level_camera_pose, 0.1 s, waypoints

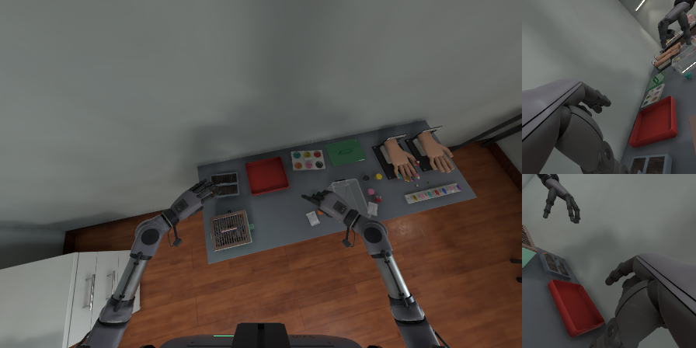R 208 720 161, -37 82 42, -69 -55 46, 62, tips 15 -8 124, 25 95 126, 5 44 75, -11 40 66, -27 38 60. L -206 708 168, 38 81 45, -65 58 -50, 96, tips 15 12 123, 26 -105 124, 5 -106 125, -16 -106 122, -40 -102 103. Base. Head 0 69. Camera 898, 0 93 36, 100 0 0
R552680290463582542431445546062t500500500i500500500m500500500r500500500l500500500 L448677292538581545435558450096t500500500i500500500m500500500r500500500l500500500 B500500500 E500500

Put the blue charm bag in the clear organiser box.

R555688287466585540421451536043t500514500i499486500 L449677292538581545436558450096 E501497
